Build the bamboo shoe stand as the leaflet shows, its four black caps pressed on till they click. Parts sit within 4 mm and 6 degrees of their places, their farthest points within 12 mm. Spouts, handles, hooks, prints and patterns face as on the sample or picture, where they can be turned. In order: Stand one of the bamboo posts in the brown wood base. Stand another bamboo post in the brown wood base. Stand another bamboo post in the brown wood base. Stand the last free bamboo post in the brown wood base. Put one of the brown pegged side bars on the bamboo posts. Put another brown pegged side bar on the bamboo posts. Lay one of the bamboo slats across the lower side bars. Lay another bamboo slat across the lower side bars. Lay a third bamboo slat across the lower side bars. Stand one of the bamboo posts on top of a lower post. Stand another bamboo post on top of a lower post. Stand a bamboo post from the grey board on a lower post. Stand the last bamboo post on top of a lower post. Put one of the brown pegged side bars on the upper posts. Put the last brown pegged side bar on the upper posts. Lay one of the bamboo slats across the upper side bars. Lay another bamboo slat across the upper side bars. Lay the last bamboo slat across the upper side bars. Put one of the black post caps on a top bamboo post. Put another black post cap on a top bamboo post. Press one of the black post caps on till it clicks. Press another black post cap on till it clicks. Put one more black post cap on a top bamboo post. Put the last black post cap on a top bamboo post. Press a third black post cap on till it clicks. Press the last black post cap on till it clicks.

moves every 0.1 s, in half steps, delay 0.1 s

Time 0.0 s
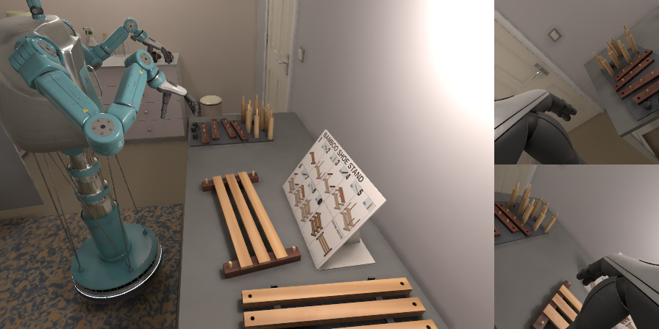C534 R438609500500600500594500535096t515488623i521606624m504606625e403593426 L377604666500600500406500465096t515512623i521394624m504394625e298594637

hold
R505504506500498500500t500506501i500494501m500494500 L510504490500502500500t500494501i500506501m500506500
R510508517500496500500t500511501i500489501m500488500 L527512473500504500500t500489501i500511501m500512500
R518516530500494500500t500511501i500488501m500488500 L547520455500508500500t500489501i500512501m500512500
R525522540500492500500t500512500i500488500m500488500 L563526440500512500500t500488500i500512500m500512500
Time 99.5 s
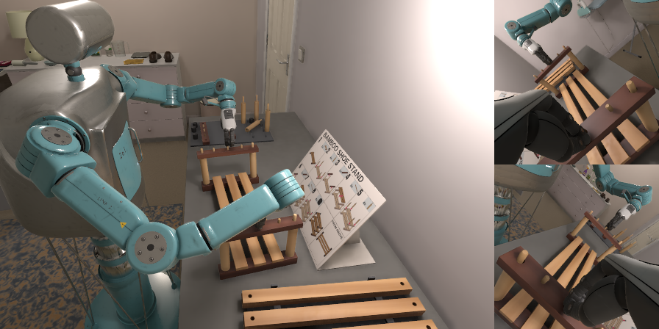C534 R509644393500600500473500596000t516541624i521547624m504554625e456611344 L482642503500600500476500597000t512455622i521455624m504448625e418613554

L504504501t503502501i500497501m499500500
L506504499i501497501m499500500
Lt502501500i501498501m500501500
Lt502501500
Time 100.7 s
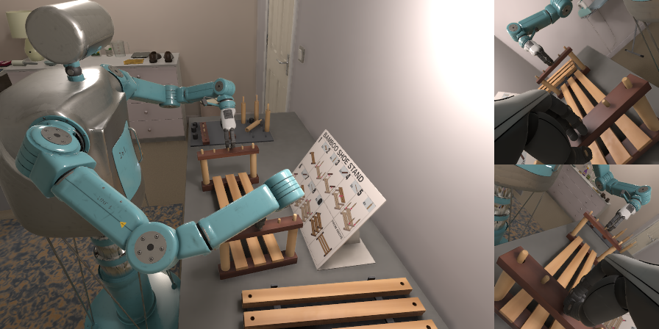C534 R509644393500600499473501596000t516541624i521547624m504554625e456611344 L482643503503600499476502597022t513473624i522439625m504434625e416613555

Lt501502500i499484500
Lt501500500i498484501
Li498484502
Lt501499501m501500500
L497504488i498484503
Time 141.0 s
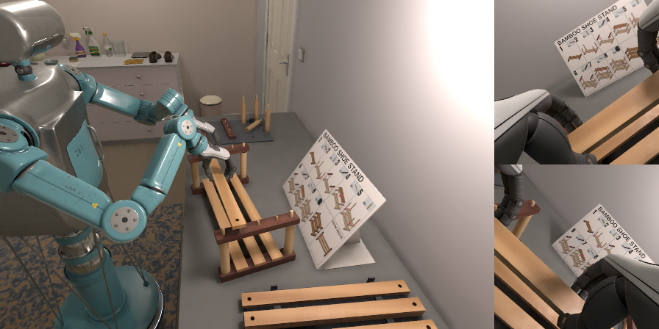C534 R478638440500600500594500533031t516524624i521570625m504570625e429621371 L464638481506598484406500467040t515481624i521425625m504425626e396623532

Lt500496500i500504500m500505500
Li500504500m500506500
Lt500501500i500499500m500501499
Lt501490498i500505499m500503498
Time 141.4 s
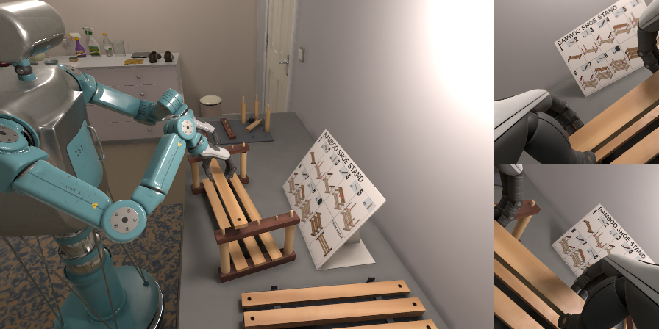C534 R478638440500600500594500533031t515524624i521570625m504570625e429621371 L464638481506598484406500467034t515479625i521429625m504430626e396623532

Lt502479494i499511497m500506497
Lt503472492i499517496m500509497
Lt502474492m500510497
Lm500511497
Lt502474492i500516495
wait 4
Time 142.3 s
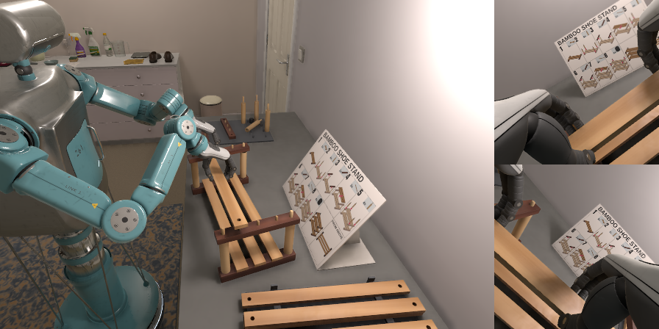C534 R478638440500600500594500533031t515524624i521570625m504570625e429621371 L464639481506598484406500467031t515477624i521431625m504430625e396623532

hold
R500504500 L499500502502500501500
R500508500
R500506500
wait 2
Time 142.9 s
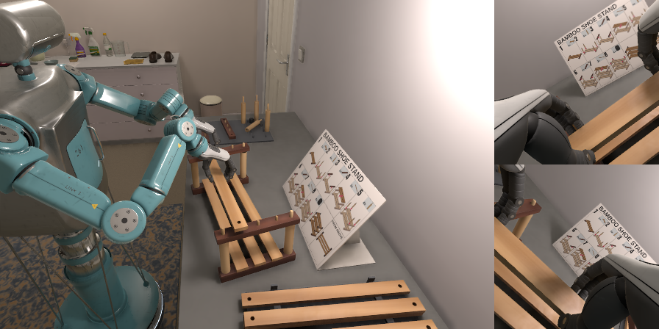C534 R478639441500600500594500534031t515524624i521570625m504570625e429621371 L464639481505599484406500467031t515477624i522431625m504430625e396623532

R501500498t502529490i500481494m500489497 L498500499t503471490i499517495
R502502494t502530490i500480494 L499504494t503470490i499518495
R501502491500498500500 L500508493498498499500
R502504494 L501508496
R501506498 L500508497
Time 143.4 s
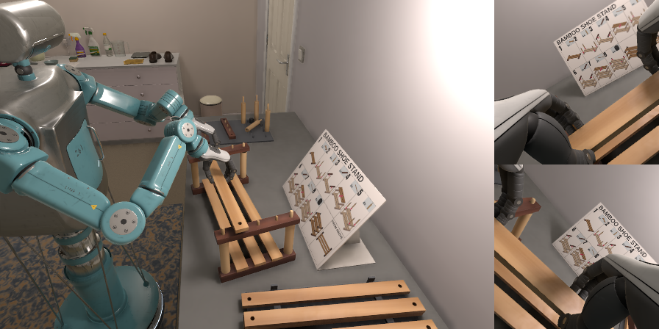C534 R478640440500600500594500534031t515524624i522570625m503570625e428621370 L464639480506599484406500467031t515476624i521430625m504430625e396623532

R499506502 L499510502
R498504503 L498510503
R497502508 L497508508
R497502510 L497506510
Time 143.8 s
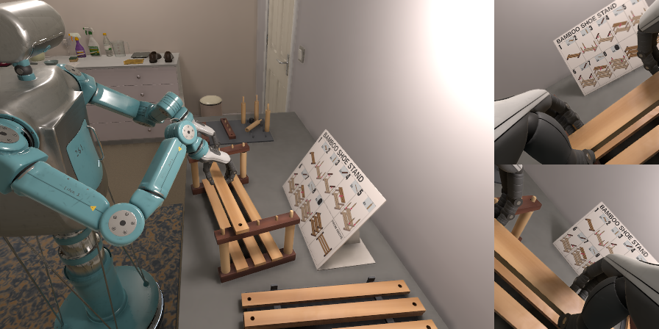C534 R478641440500600500594500534031t515524624i522570625m503570625e428622370 L464641480506598484406500466031t515476624i521430625m504430625e395624532

R496502512 L496504512
hold
R498502503 L499502504
R499504502
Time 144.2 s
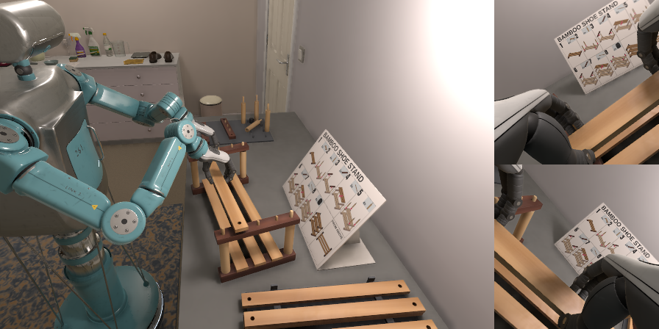C534 R477641441500600500594500534031t515524624i522570625m503570625e428622371 L463642482506598484406500466031t515476624i521430625m504430625e394624533

R500504500 L500502500
R502506497 L501504498
R502506494 L502508494
R501508491 L501508491
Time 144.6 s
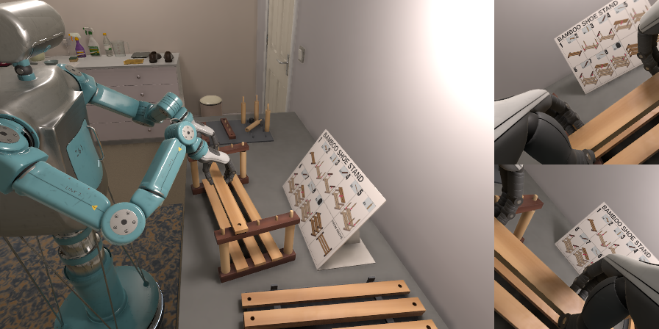C534 R477643441500600500594500534031t515524624i522570625m503570625e428623371 L463642482506598484406500466031t515476624i521430625m504430625e394624533

R501508491 L501508491
R502508494 L502508494
R501510496 L502508497
R500512497 L500506500
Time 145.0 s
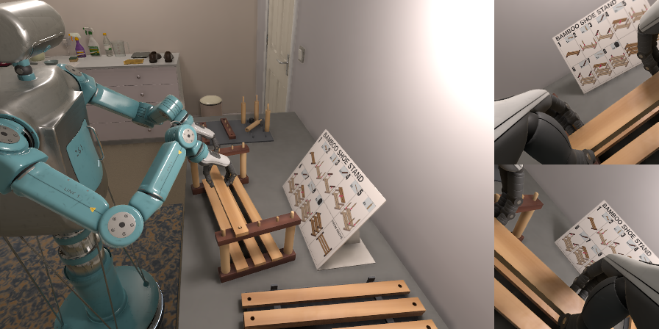C534 R478644440500600500594500534031t515524624i522570625m503570625e427623370 L463644480506598484406500466031t515476624i521430625m504430625e394625532

R498514499500500500500 L500508500
R498516499 L500510500
hold
hold
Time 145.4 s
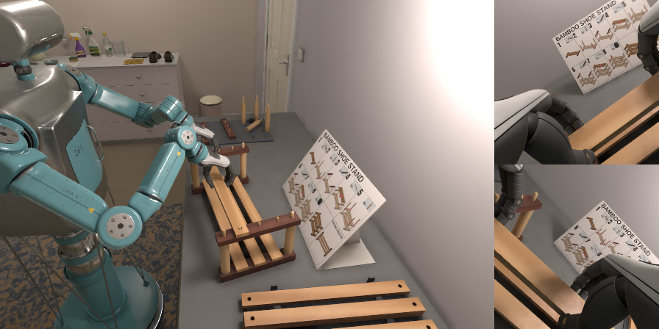C534 R478644440501600501594499534031t515524624i522570625m503570625e426624369 L463644480507598484406501466031t515476624i521430625m504430625e394625532

R500510500t501517496i499489497m501494498 L500506500t501483496i499511498m500506499
R500506500t500502500i500499500m500499500 L500502500t500498500i500501500m500501500
R500502500t500499500i500501500m500501500 Lt500501500i500499500m500499500
R500500500t500499500i500502500m500502500 L500500500t500501500i500499500m500498500
Rt500499500i500502500m500502500 Lt500501500i500498500m500498500
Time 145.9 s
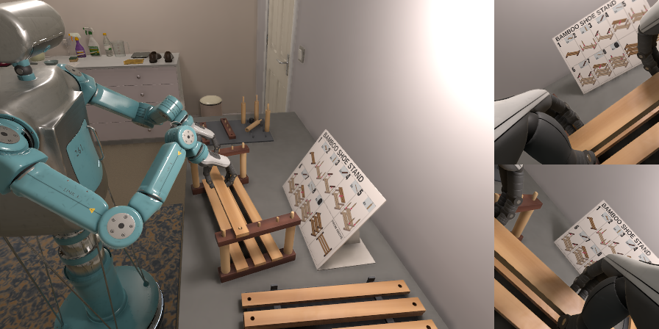C534 R478644440500600500594499534034t515522625i522571625m503571626e427624369 L463644480506598484406500466034t515478624i521429625m504429626e394625532

R500496500t500498500i500502500m500503500 Lt500502500i500498500m500497500
R500478500t500495500i500505500m500504500 L500496500t500505500i500495500m500496500
R501456498i500504500 L500492500t500504500
R500448490500494500500t500497500i499502500 L500486500i500498500
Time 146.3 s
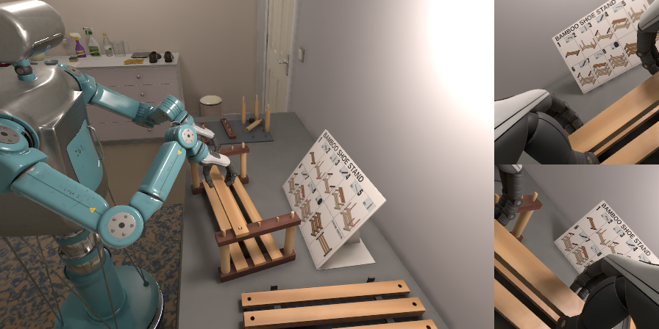C534 R478643440500600500594500534039t515520624i522574625m503575626e427623369 L463644480506598484406500466039t515480624i521426625m504426626e394625532

R500452480500486500500 L500484500e508488503
R499468477500476500500 L500482500t500499500
R500484483500468500500 L500480500
R501496486500464500500 L500478500
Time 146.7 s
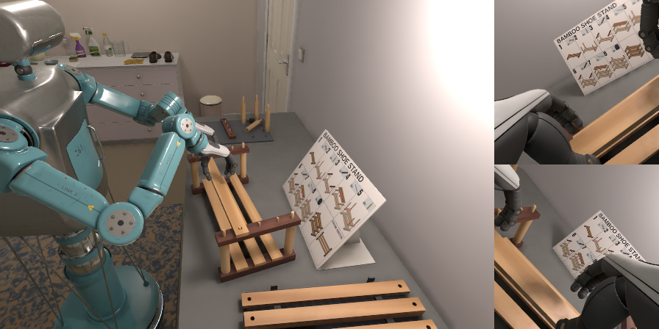C534 R478633436501600500589499546044t515517624i521576625m504576626e429618365 L463640480506598484406500466044t515483624i521424625m504424626e396623532

R501500486500464500500 L502476501
R500500483500464500500 L505474506
R500500480500464500500 L507474510
R499502477500466500500 L512476514
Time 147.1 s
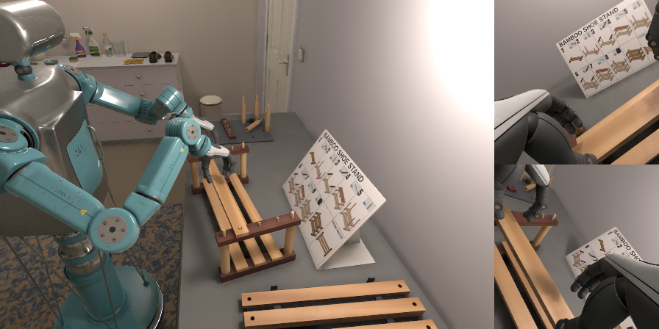C534 R478632433501600500573499568044t515517624i521576625m504576626e428617359 L464634481506598484406500466043t515482624i521424625m504424626e398620532

R500502476500466500500 L517480517
R501502478502464501500 L520488520
R501502478502464501500 L522492521
R499500477500464500500 L521494522
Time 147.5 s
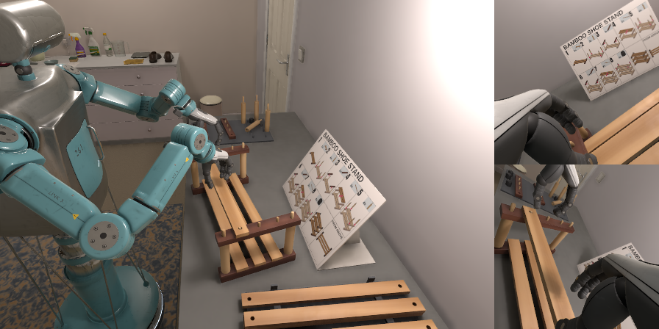C534 R478633428501600501556499583044t515517624i521576625m504576626e427616355 L467631484506598484406500466043t515482624i521424625m504424626e399618533

R499500477500464500500 L519496521
R499502477499464502500 L519498518
R502504477499464502500 L515498516
R502502477500466500500 L514498515
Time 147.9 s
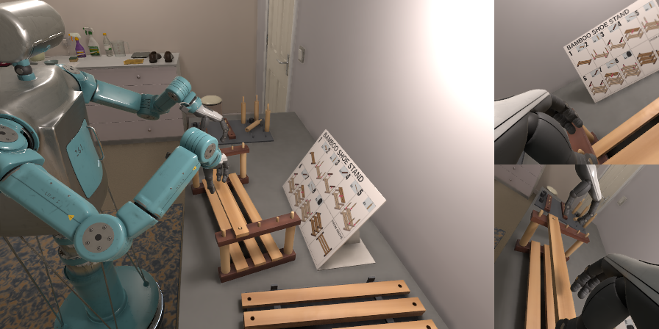C534 R477633423500600501531499595044t515517624i521576625m504576626e427614353 L471630488506598484406500466043t515482624i521424625m504424626e399617534

R499500477500466500500 L512498514
R499500477498466499500 L512498511
R500502480498468499500 L510500510
R501502486500474500500 L509500509
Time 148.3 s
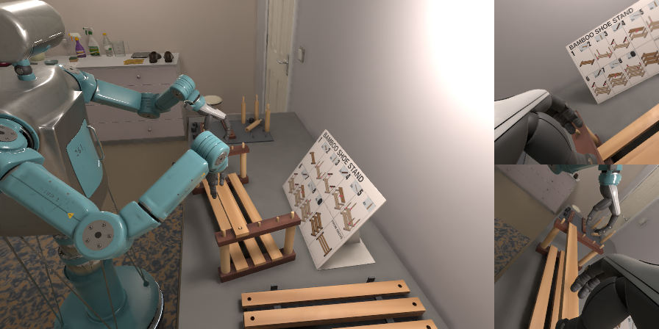C534 R478633418500600501506499600044t515517624i521576625m504576626e428612353 L474630491506598484406500466043t515482624i521424625m504424626e399616535

R500502490500482500500 L505500506
R499502494500490500500
R500500497
L500500500
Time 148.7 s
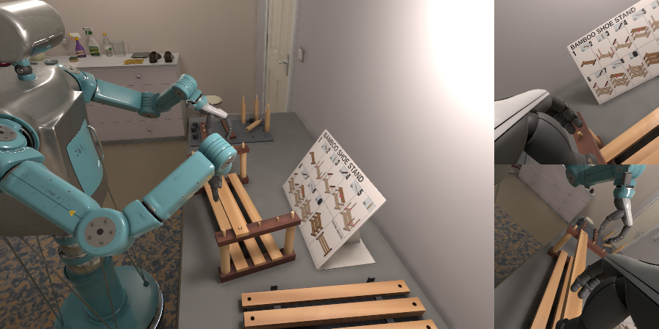C534 R478633416500600501492499600044t515517624i521576625m504576626e429611353 L475630493506598484406500466043t515482624i521424625m504424626e400615535

hold
hold
B504496500
B510489500
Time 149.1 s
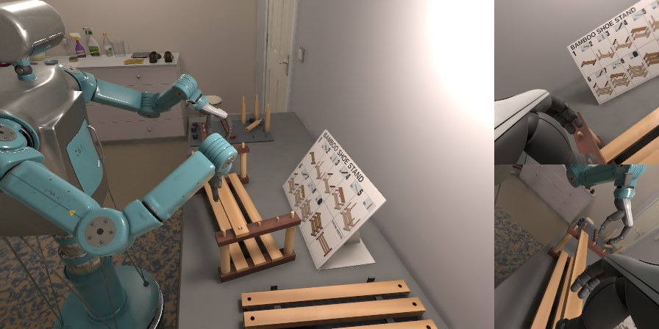C534 R478633416500600501491499600044t515517624i521576625m504576626e429610353 L475630493506598484406500466043t515482624i521424625m504424626e400615535

B516482500
B522476500
B528469500
B533463500
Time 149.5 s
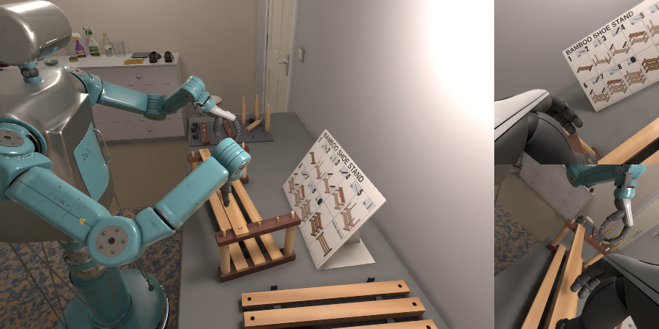C534 R487633409500600501492499600044t515517624i521576625m504576626e437610348 L485629486506598484406500466043t515482624i521424625m504424626e407615529

B536459500
B540456500
B543453500
B544451500
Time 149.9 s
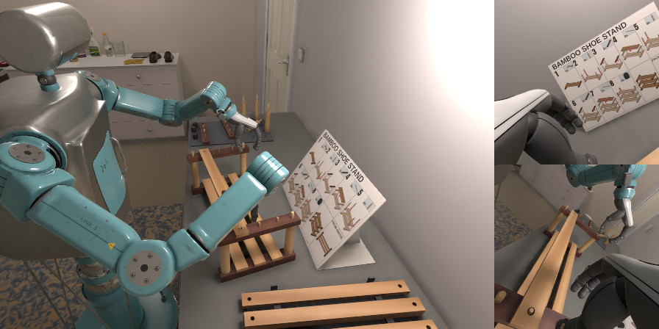C534 R507633394500600501492499600044t515517624i521576625m504576626e456610333 L505629470506598484406500466043t515482624i521424625m504424626e426615515

B544450500
B544451500
B543453500
B541455500
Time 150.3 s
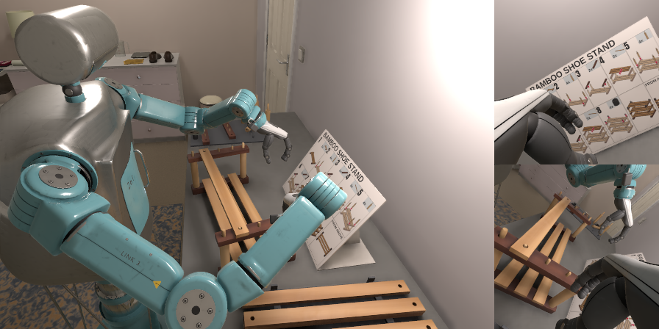C534 R531633376500600501492499600044t515517624i521576625m504576626e480610315 L529630452506598484406500466043t515482624i521424625m504424626e450615497

B537458500
B533463500
B528469500
B523475500
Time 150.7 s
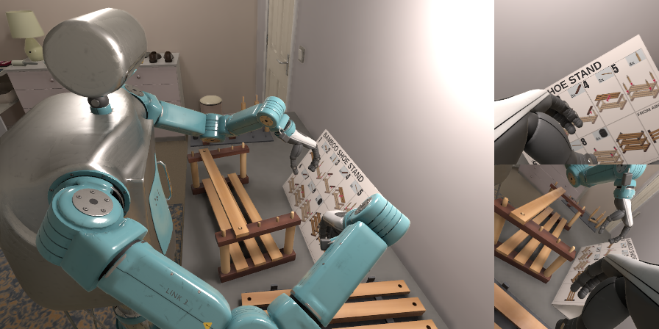C534 R550633361500600501492499600044t515517624i521576625m504576626e500610300 L548630437506599484406500466043t515482624i521424625m504424626e470615482

B517481500
B511487500
hold
hold
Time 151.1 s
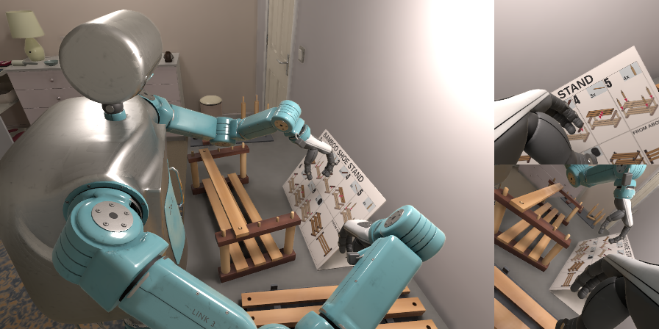C534 R559634355500600501491499600044t515517624i521576625m504576626e510610293 L556630431506599484406500466043t515482624i521424625m504424626e480615474

hold
hold
hold
hold
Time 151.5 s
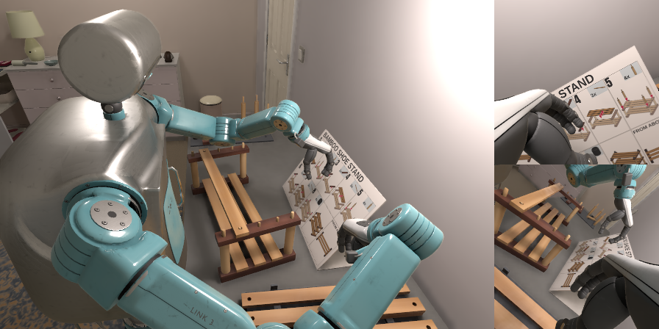C534 R558633355500600501491499600044t515517624i521576625m504576626e510610293 L556630432506598484406500466043t515482624i521424625m504424626e480615474

hold
R498522499
R501546496
R502572494
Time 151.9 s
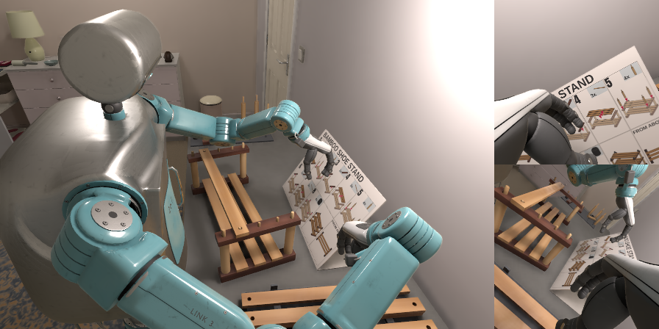C534 R558638355500600501491499600044t515517624i521576625m504576626e509612292 L556630432506598484406500466043t515482624i521424625m504424626e480615474

R500588493
R499596494
R500598493
R500598493
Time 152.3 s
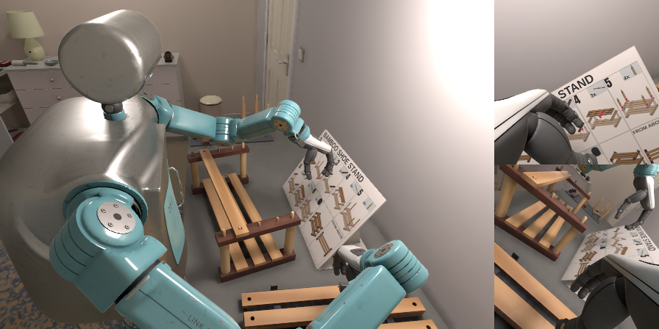C534 R558655354500600501492499600044t515517624i521576625m504576626e505618292 L556630432506598484406500466043t515482624i521424625m504424626e480615474

R499592494
R499572494498500499500
R501548496
R500524500
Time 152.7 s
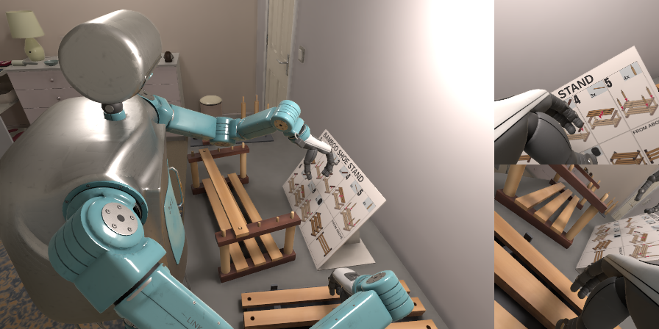C534 R558673352500600500491500600044t515517624i521576625m504576626e502624294 L556630432506598484406500466043t515482624i521424625m504424626e480615474

R500508500
hold
hold
R500514500
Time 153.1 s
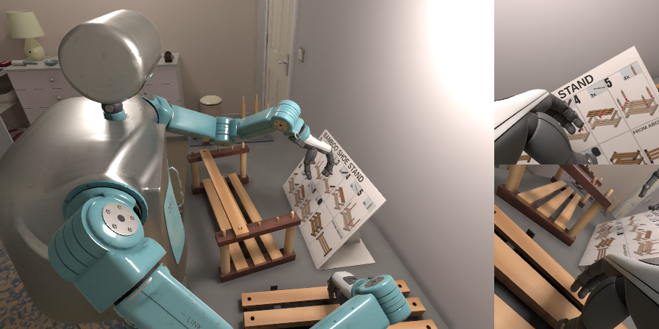C534 R558675352500600500491500600044t515517624i521576625m504576626e501625295 L556630432506598484406500466043t515482624i521424625m504424626e480615474

R501530498499502502500
R500536500
R500530500
R499518502
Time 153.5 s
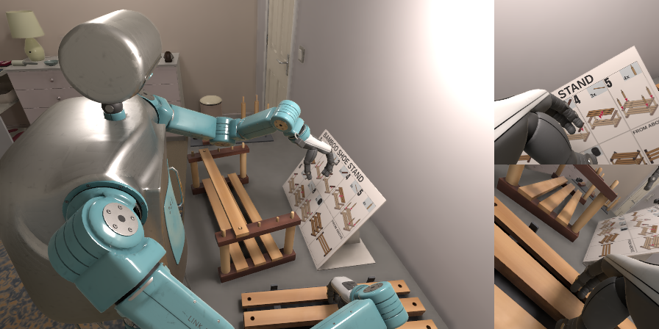C534 R558681352500600500492500600044t515517624i521576625m504576626e501626296 L556630432506598484406500466043t515482624i521424625m504424626e480615474

hold
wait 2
Rt500506500i500495500m501494500 Lt500502500i500498500m500499500
hold
Rt500506500i500495500 Lt500502500
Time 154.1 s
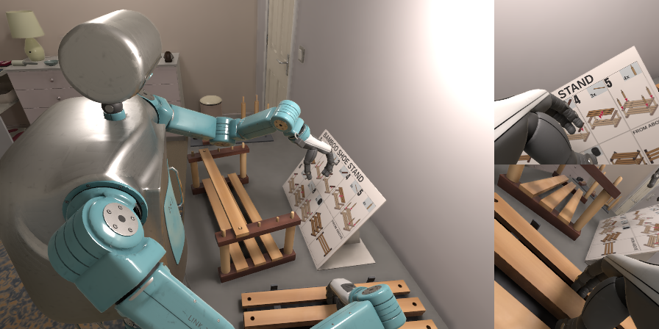C534 R558682352500600499492500600043t515518624i521575625m504576626e501627297 L556630432506598484406500466043t515482624i521424625m504423626e480615474

Rt500505500i500495500m500500499
Rt500501500i500499500m500499500
Rt501510498i500493499m500495499
Rt502521494i499487496m500492498
Rt502528491i499482495m500490497
hold
R500500500i500482495m500489497
hold
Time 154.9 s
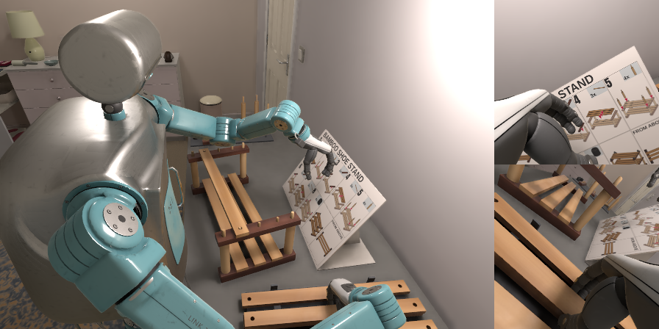C534 R558682352500600500492500600031t515524624i521570625m504571625e501627297 L556630432506598484406500466046t515484624i521422625m504423626e480615474

hold
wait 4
R500486500 L500498500
R500462500 L500496500
R500432500 L500494500
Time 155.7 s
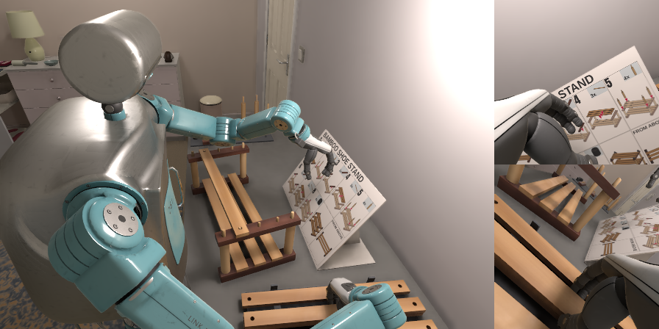C534 R558680352500600499492501600031t515524624i522570625m504570626e501627297 L556629432506598484406500466046t515484624i521422625m504423626e480615474

R500406500 L500492500
R501392498 L498492499
R500388500 L498492499
R501388506 L498490499
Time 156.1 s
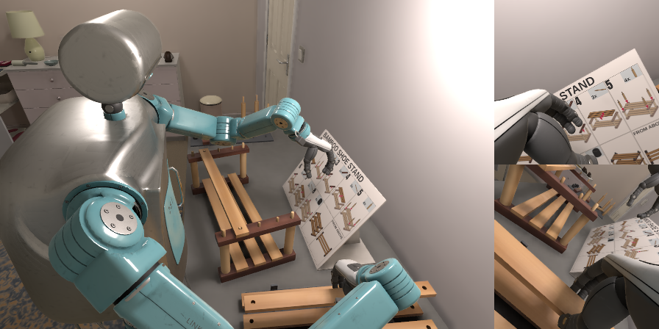C534 R558660352500600499492501600031t515524624i522570625m504570626e503622293 L556628432506598484406500466046t515484624i521422625m504423626e481615474

R502388514e528456498 L498488499
R502404521502506501500 L497488500
R502430528502516501500 L496488499
R501454533500526500500 L494488495
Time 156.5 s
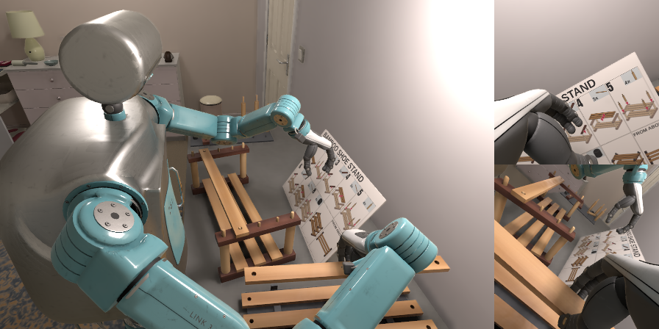C534 R558639355500600500496500600031t515524624i522570625m504570626e508613292 L555625432506598484406500466046t515484624i521422625m504423626e481614474

R502472528500532500500 L492488494
R502482524500536500500 L489488495
R502486524500538500500 L487490493
R501488526500540500500 L487492493
